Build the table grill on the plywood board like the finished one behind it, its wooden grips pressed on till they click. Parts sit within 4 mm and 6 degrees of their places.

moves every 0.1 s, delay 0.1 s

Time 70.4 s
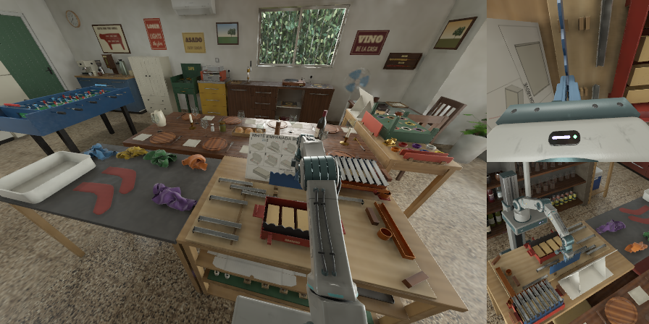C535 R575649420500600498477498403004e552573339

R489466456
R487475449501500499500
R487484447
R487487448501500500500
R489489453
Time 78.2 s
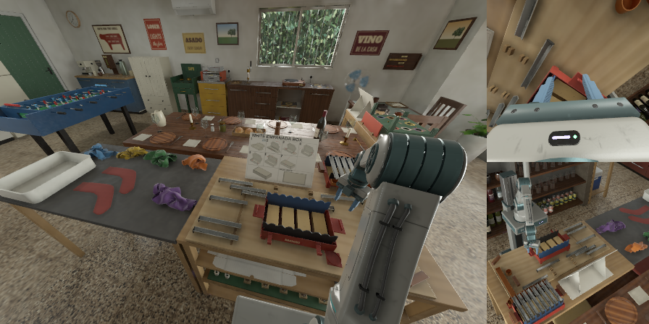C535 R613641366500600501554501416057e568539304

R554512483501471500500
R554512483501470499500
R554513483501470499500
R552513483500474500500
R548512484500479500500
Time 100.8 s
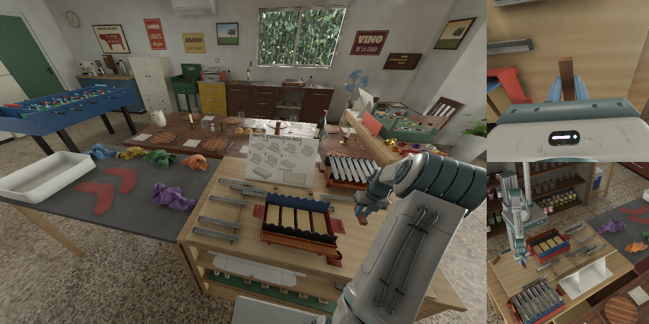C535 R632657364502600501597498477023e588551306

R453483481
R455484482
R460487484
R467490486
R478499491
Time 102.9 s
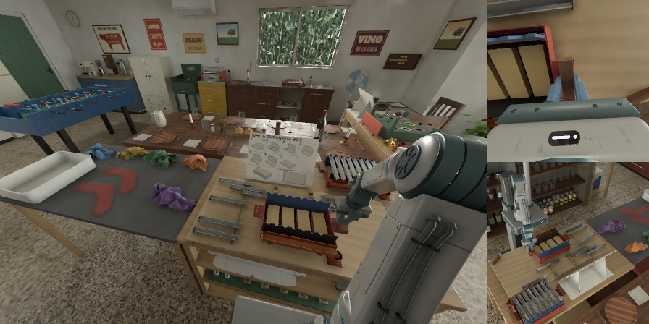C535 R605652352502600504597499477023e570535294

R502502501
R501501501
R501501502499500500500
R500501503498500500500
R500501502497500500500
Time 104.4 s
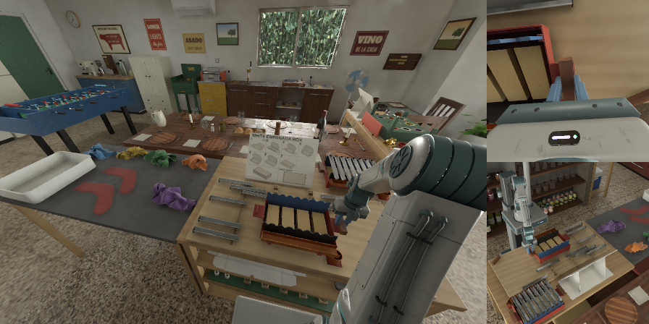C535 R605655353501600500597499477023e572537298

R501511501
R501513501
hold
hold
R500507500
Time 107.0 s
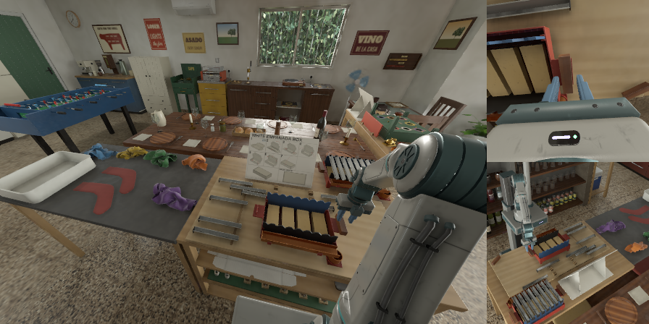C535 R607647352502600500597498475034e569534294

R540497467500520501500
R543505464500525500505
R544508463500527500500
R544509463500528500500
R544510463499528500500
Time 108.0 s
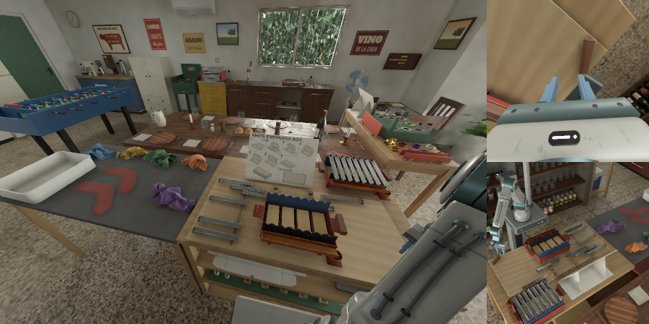C535 R649653314500600499542499409039e585538288

R523512480500511499500
R514511488500505499500
R506506496
hold
hold
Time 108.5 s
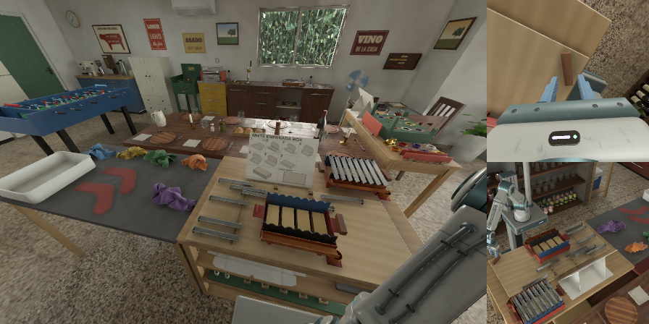C535 R658657307501600499528499404039e593543287

hold
hold
R499514500
R499529500501499500500
R500536500
R500533500
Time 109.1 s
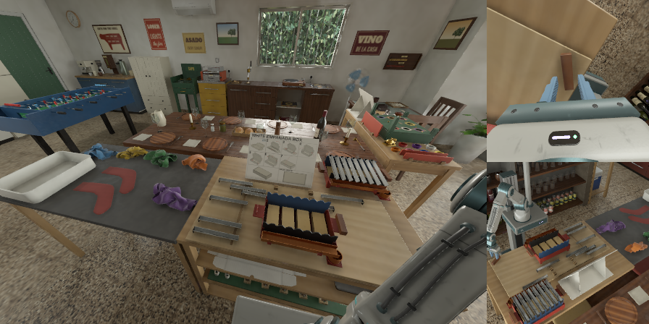C535 R658665307501600500529500404039e595545288

R499525500
R499517500
R500508499
hold
hold
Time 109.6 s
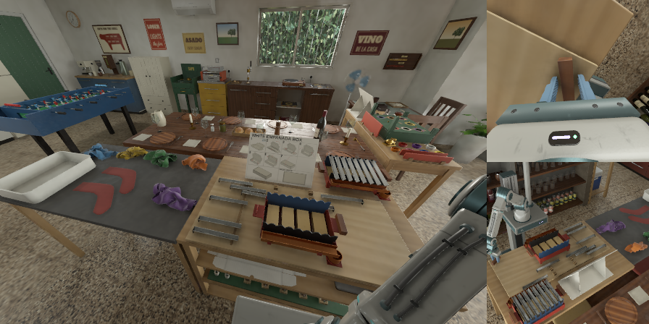C535 R658675307501600500530500404039e601551290

R500500500500500500471
hold
hold
hold
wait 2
R499488501
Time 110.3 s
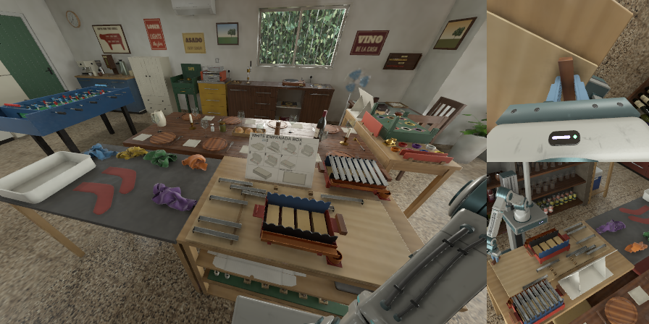C535 R658675307501600500530500404023e601551290

R498475501500499500500
R494461503500498500500
R488454505500496501500
R478453510500494501500
R469457514500492500500
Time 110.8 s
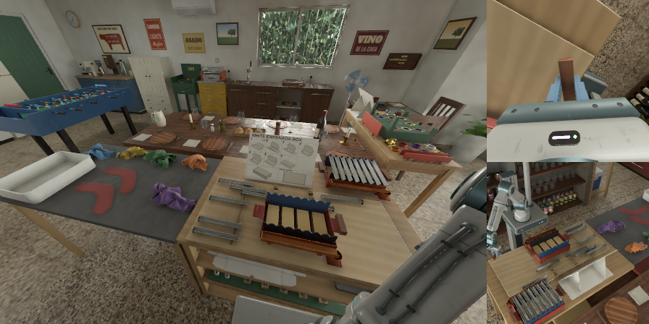C535 R654658309500600500533500406023e593543288

R460467518500491500500
R454476521500489500500
R450486522500489501500
R449492523499489500500
R448496524499489500500
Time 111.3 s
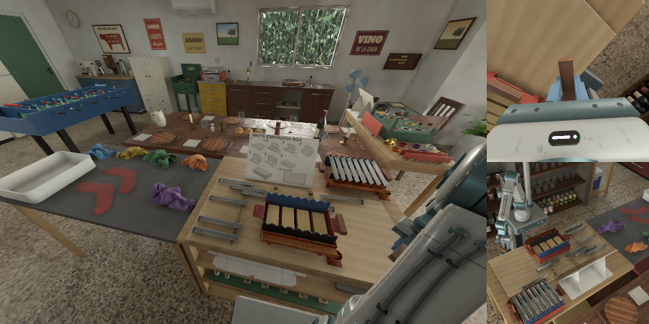C535 R632645319501600501550500413023e574532283

R448496524500489500500
R448497523501489501500
R448497523500489501500
R448497523500489501500
R448497523500489500500
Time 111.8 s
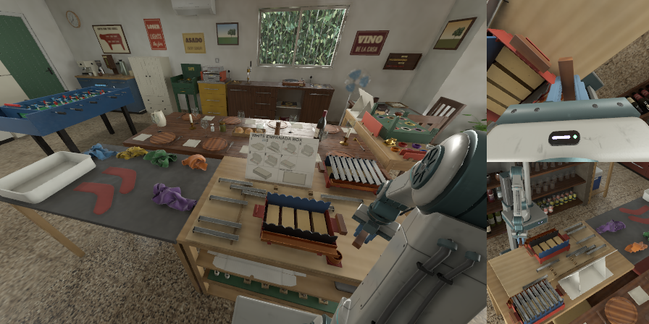C535 R605643332501600500566500425023e562527281

R448497523500490500500
R448497524500489500500
R448497524500489501500
R448497523500489501500
R448497523500489501500
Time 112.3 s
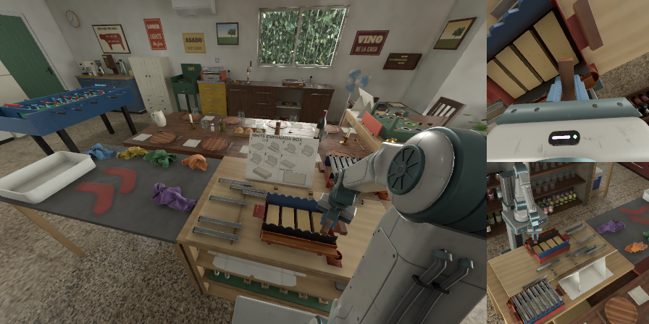C535 R578641344501600500579500439023e553526282

R448497524500489500500
R448497524500489500500
R448497523500489500500
R449497523501489501500
R449497523501489501500
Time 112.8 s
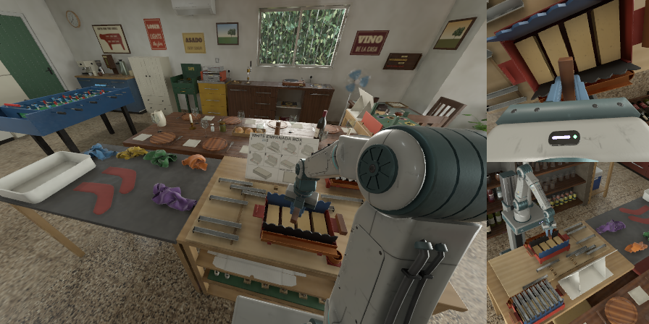C535 R551640357501600500590499456023e548527287

R448498523500490500500
R448500523500490500500e492509522
R449503524500491500500
R452507522500492501500
R462516517500494501500
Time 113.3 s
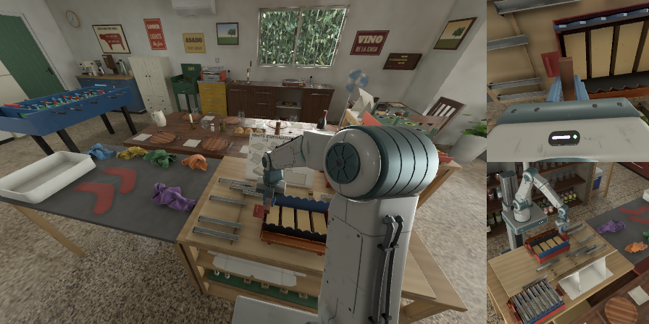C535 R525640369501600500596499472023e543531297

R476524510
R491526505501499500500
R498521501501499500500
R500512499
hold
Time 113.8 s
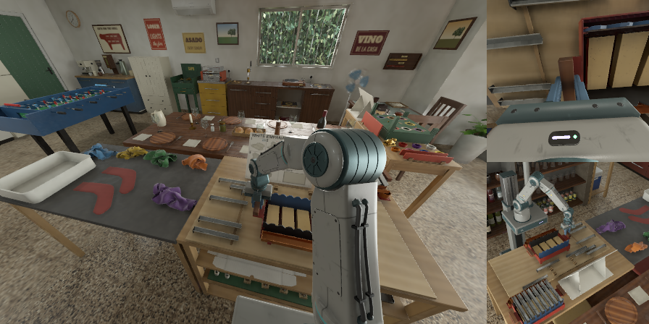C535 R516651373500600501597500477023e539537308

R501500500
hold
hold
R500500500
R500501500501500500500
R500503501503500499500
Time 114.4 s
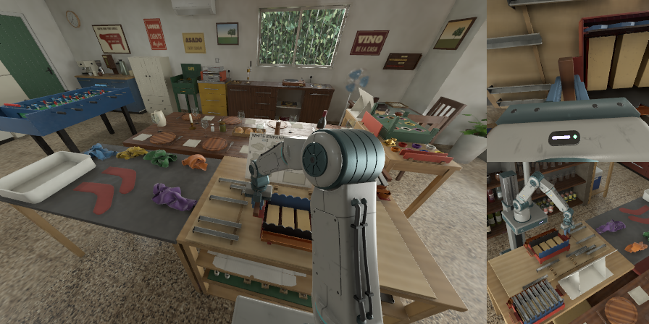C535 R516651373500600501597500477023e539537308

R500504502504500499500
R500504501503500499500
R501503501
R503503500
R504503499
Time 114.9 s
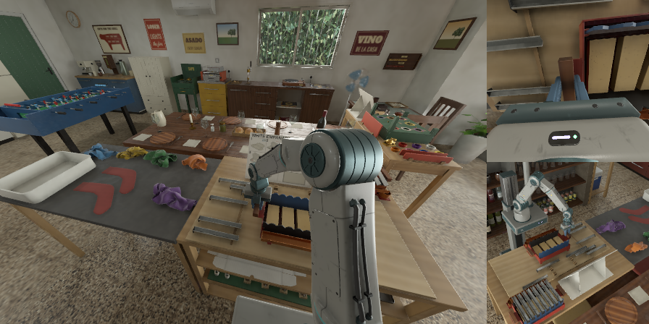C535 R516653374501600505597500477023e538537308

hold
R503503500
R502501501
R502501502499500500500
R501501503498500500500
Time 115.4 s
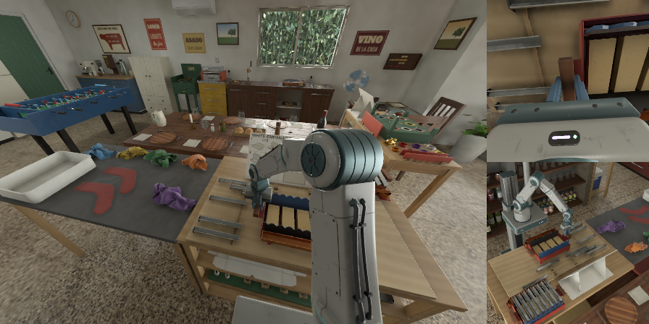C535 R516653374501600505597500477023e538537308

R501502502498500500500
R501503501498500500500
R500503500498500501500
R500504500
R500504499
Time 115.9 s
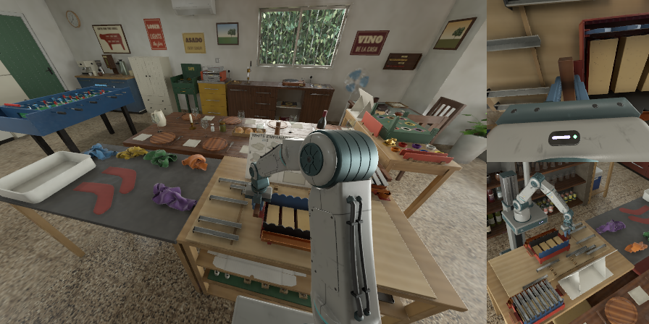C535 R516655374500600501597500477023e539539311

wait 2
R501500500
hold
R501501500
R500505500
R500507500
R500509500
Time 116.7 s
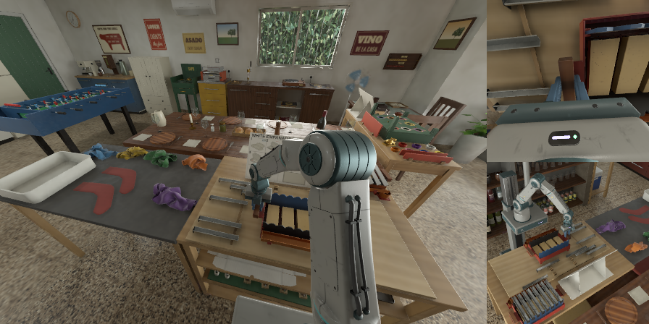C535 R516656375500600502597500477023e539540312

R500511500
R501512500
R501514500
hold
R501511500
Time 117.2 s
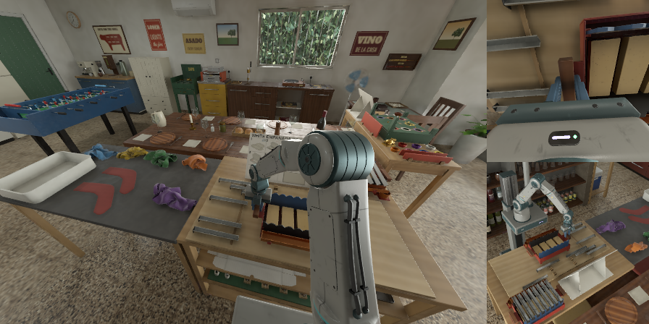C535 R516657375500600502597500477024e538540313

R500505499
R500501499
R500499499
R501498499
hold
R501497500
hold
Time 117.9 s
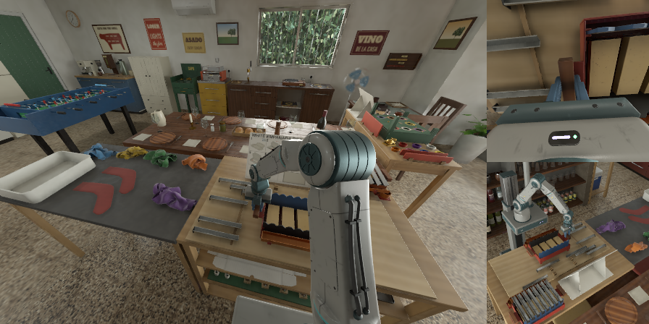C535 R516657374500600502597500477023e539539311

hold
R500500500500500500500
hold
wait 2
R500500500500500500511
hold
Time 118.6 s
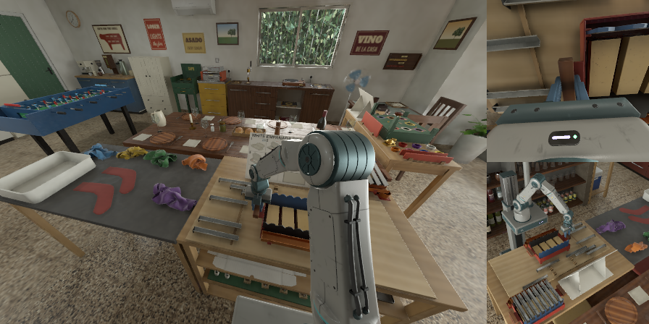C535 R516657374500600502597500477024e538540312

hold
hold
R500498499
R501491499
R501485499499500500500
R500480500
